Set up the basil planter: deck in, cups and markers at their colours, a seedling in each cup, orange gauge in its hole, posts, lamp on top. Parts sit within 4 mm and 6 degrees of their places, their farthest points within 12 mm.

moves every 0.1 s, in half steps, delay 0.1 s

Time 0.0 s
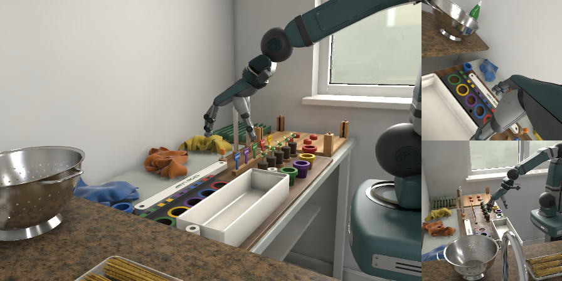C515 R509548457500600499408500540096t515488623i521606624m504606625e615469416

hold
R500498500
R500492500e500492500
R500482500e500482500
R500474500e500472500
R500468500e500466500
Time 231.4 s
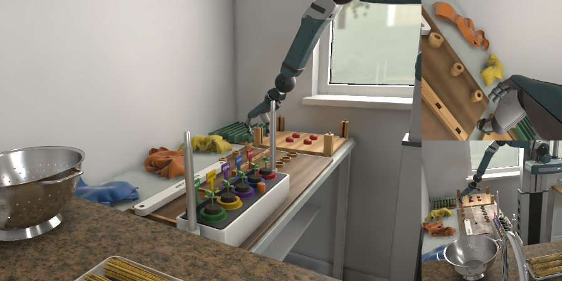C515 R545581587509598517412501547050t515514625i521579625m504580626e604456535

R502510521503502501500
R501502506
hold
R500500500
hold
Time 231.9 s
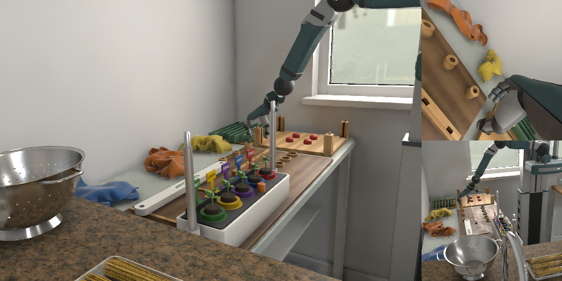C515 R545584593510598518412500548050t515514625i521579625m504580626e604461537

B504500500
B511500500
B520500500
B528500500
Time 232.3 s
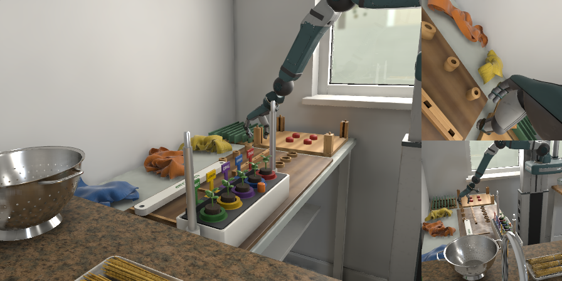C515 R544584592510598518412500548050t515514625i521579625m504580626e603461536

B536500500
B543500501
B550500501
B555500501
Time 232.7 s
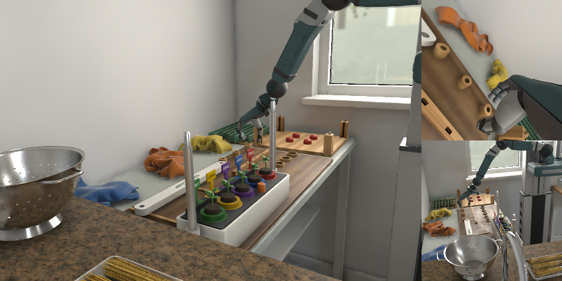C515 R534584578510598518412500548050t515514625i521579625m504580626e595461524

B561500500
B565500500
B568500501
B571500501
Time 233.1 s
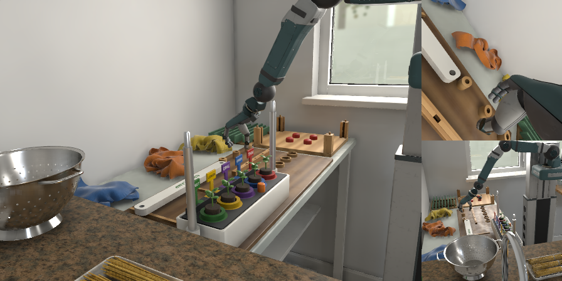C515 R519584556510598518412500548050t515514625i521579625m504580626e581461503

B572500501
B573500500
B572500500
B571500500
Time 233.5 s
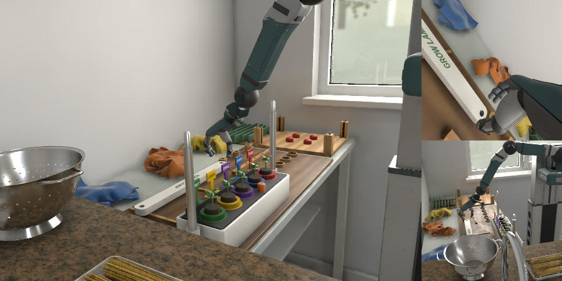C515 R502584530510598518412500548050t515514625i521579625m504580626e564461478

B569500501
B566500501
B561500501
B556500500
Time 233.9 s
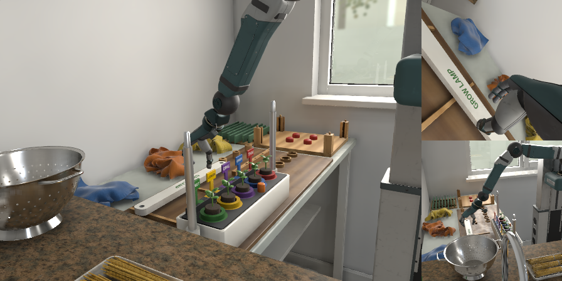C515 R485584506510598518412500548050t515514625i521579625m504580626e547461453

B550500500
B544500500
B537500501
B529500501
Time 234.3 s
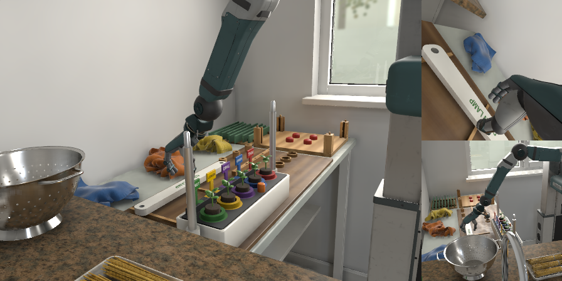C515 R474584489510598518412500548050t515514625i521579625m504580626e535461435

B521500500
B513500500
hold
hold
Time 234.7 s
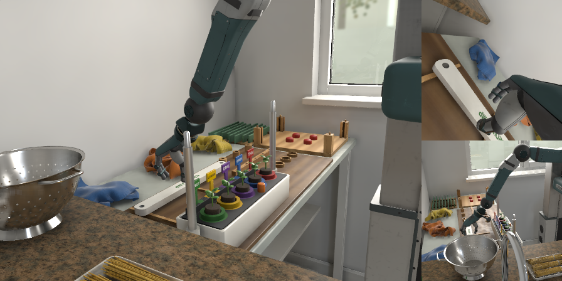C515 R469584482510598518412500548050t515514625i521579625m504580626e529461427

hold
hold
hold
R510500515500502500500
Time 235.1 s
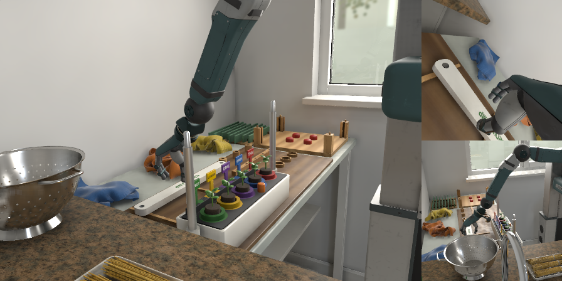C515 R469584482510598518412500548050t515514625i521579625m504580626e529461427

R520500532500506500500
R529500546500510500500
R533500550500510500500
R530498543500508500500
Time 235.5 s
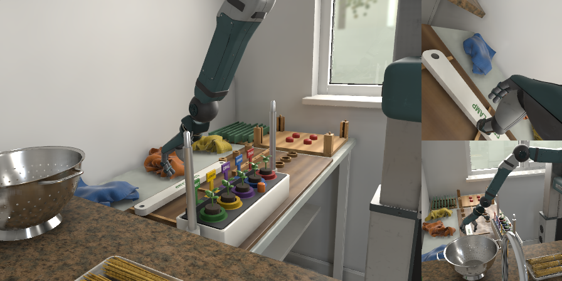C515 R474584489510598517414500552050t515514625i521579625m504580626e531462429

R522498532500506500500
R513500518
hold
hold
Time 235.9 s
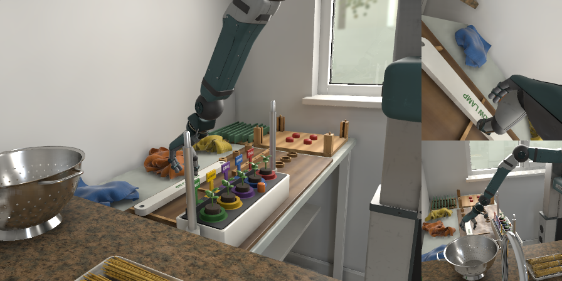C515 R478584495511598517416500555050t515514625i521579625m504580626e534463432

hold
R500518500
R501534502
R501540502
R499532503t500506500i500495500m500495500
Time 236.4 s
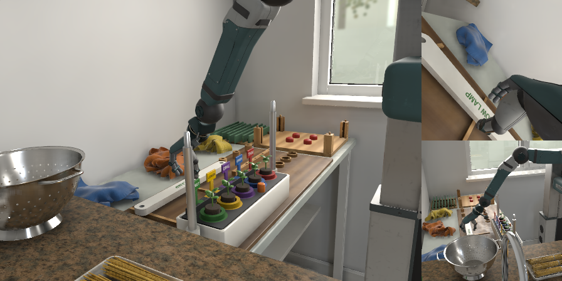C515 R478588495511598517416500555050t515514625i521579625m504580626e534466432

R500528500
R502524499t500506500i500495500m500494500
R500514500t500505500i500495500m500494500
Rt500504500i500495500m500494500
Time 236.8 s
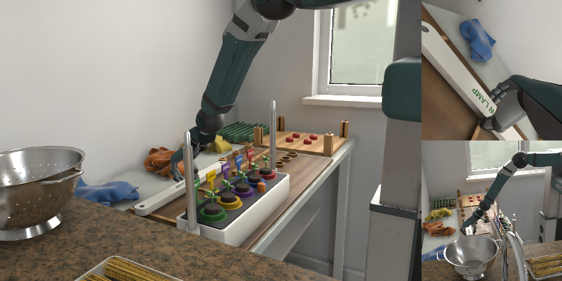C515 R478594495512598517416500555040t515520625i521575625m504575626e534472433

Rt500499500i500495500m500499500
Rt500507499m500498499
Rt501521495i500489497m500494497
Rt503533489i500482494m500490496
R500496500t503534488i500480493m500489496
R500474500t503534488i499479493m501487496
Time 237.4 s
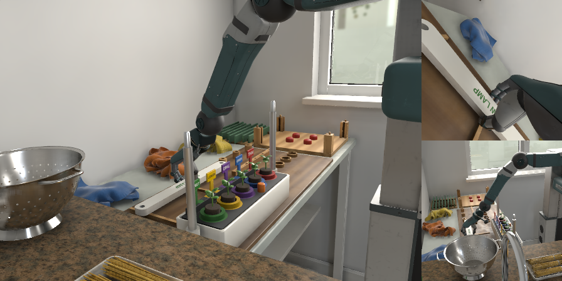C515 R478595495511598517416500555035t515522624i521571625m504572625e534473433

R500448500
R502418499
R503398496500500500500m500487496
R508388489
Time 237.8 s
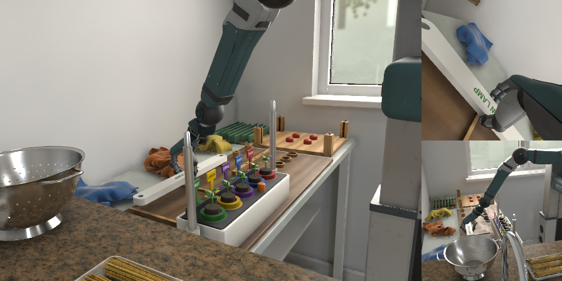C515 R478588495511598517416500555034t516523624i521571625m504572625e534464432

R515390480
R524394468
R531400458
R541410447498500501500
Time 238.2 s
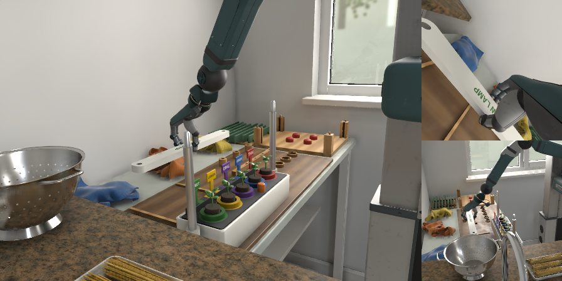C515 R481562491511598518416499555034t516523624i521571625m504571625e538442427

R547420437
R553430430
R556438424
R559442420497502499500
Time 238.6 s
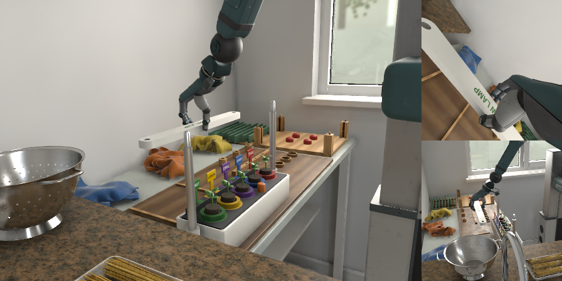C515 R490545479510598517416499555034t516523624i521571625m504571625e546422418

R561442419496502500500
R560444422
R560446422
R558450423498498501500
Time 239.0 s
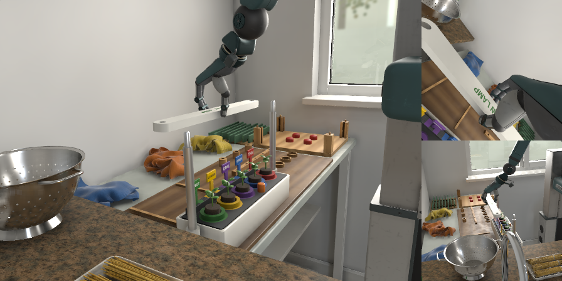C515 R502533462509598516417499555034t516523624i521571625m504571625e556407405

R553458427
R540482445
R524506466
R511512486
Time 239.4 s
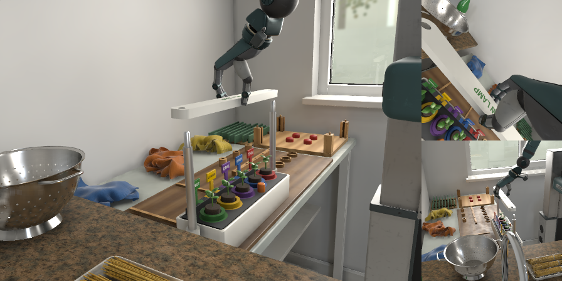C515 R513525447508598516416498554034t516523624i521571625m504571625e567398393

hold
hold
hold
R498498501499500498500
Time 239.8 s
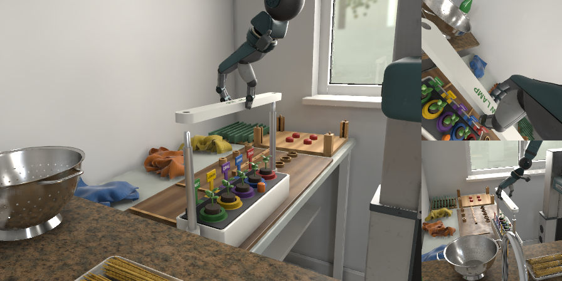C515 R514527445509598515416499554034t516523624i521571625m504571625e567398393

R497498504
R497508504
R498520501
R500524500
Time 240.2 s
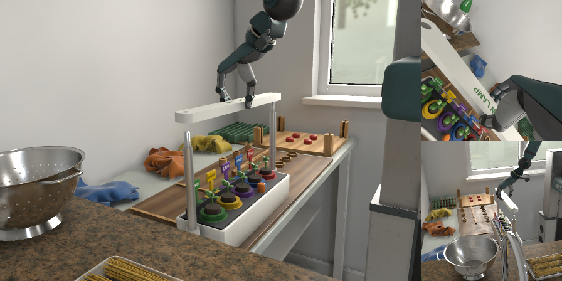C515 R514527446509598515416500554034t516523624i521571625m504571625e566399394

R500524500
R500524500
R500522500
R500512500
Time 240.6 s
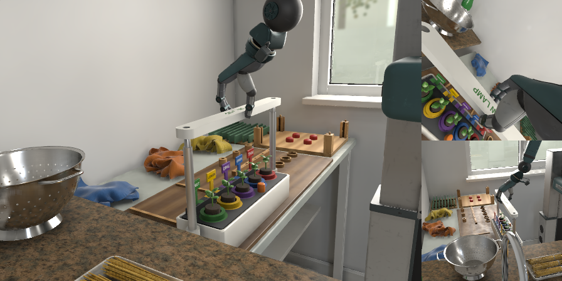C515 R514533446509598515416500554034t516523624i520571625m504571625e562401398

R499504498
hold
hold
R501502497
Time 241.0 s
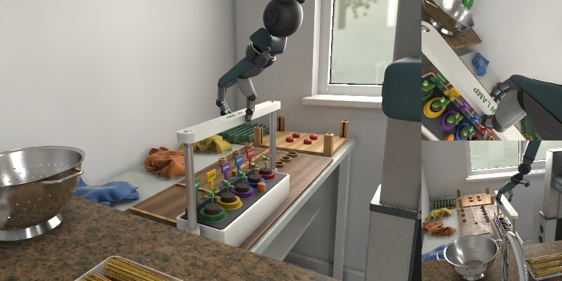C515 R514535446509598515416500554034t515523624i520571625m504571625e561402399

R501504497
R500510496
R500518496497500499500
R499518498
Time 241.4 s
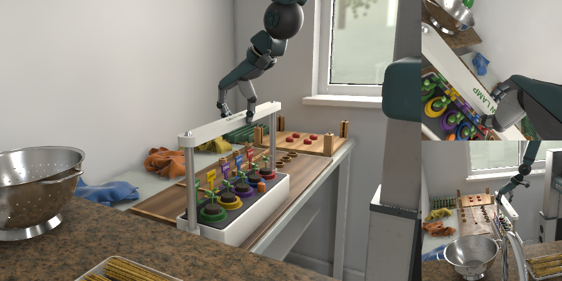C515 R514536446509598515416500554034t515523624i521571625m504571625e561403400

R501516497
R502514495500500500500
R503516496
hold
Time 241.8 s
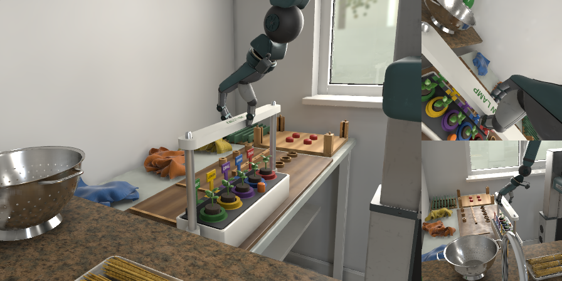C515 R514537446509598515416499554034t515522624i520571625m504571625e559404401

hold
R499508498
R498502501498502501500
hold
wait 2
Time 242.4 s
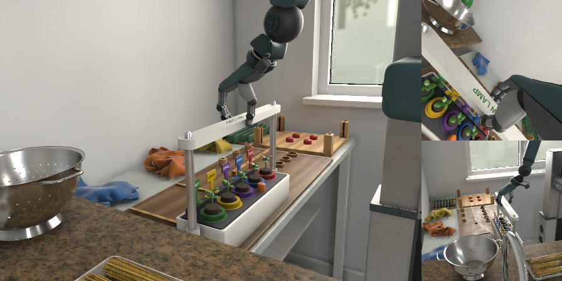C515 R514537446509599515417499555034t515522624i520571625m504571625e559404401

R500498500
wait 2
R500500500
R500502500t502521495i500487497m500492498
Rt500504500i500498500m500499500
R500504500t500498500i500502500m500502500
Rt500497500i500504500m500504500
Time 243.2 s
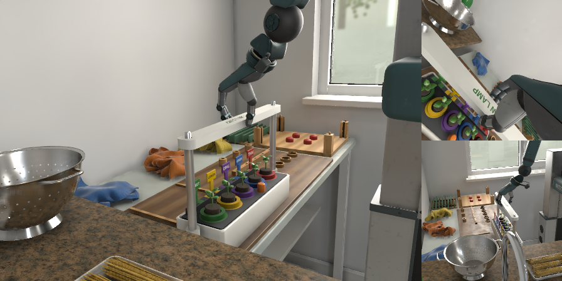C515 R514537446509599514417499555035t515521624i521571625m504572625e559404401

Rt500492499i500508500m500508500
Ri500508500m500507500
Rt500495500i500503500m500503500
Rt500499500
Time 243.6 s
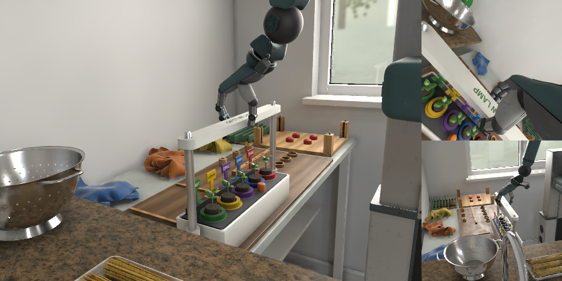C515 R514538446509599514417499555049t515515624i521579625m504579625e559404401

Rt500501500
hold
R500492500
R499472498
R503450496
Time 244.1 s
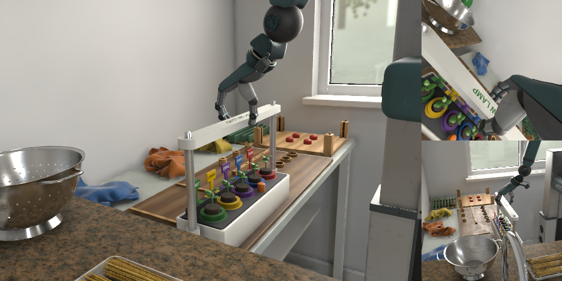C515 R514537446509599514417500555050t515514624i521579625m504579625e560404401

R506426495
R515420486496500497500t500495500i500506500m500505500
R533434466492500493500
R543458457490500489500
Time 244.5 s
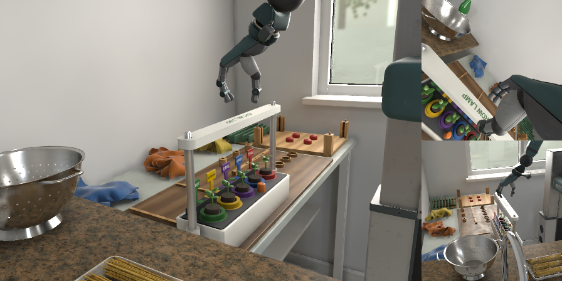C515 R517522443510599513417501555054t515512624i521581625m504581625e570397390

R539476461491500491500
R525488474492500493500
hold
R502500499
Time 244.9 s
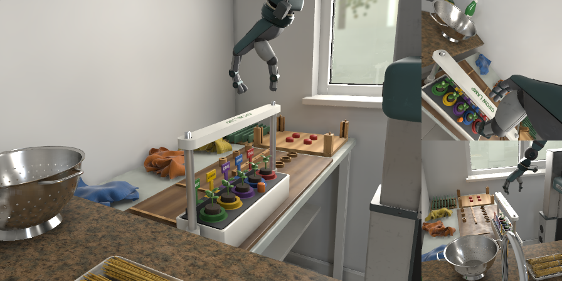C515 R524517436516599507417509555060t514509624i521584625m504584625e579393380

hold
hold
hold
hold
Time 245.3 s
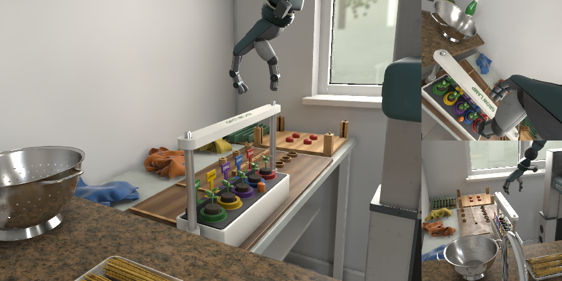C515 R524517436516598507417510555060t514509624i521584625m504584625e579393380

hold
hold
hold
hold
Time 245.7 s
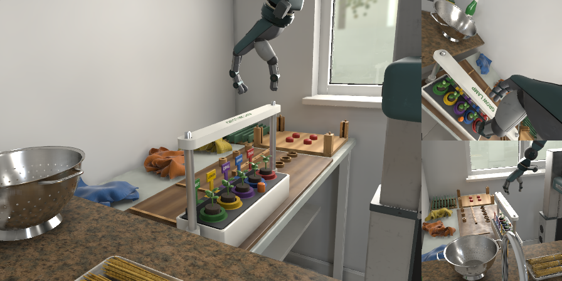C515 R524517436516598507417510555060t514509624i521584625m504584625e579393380

done
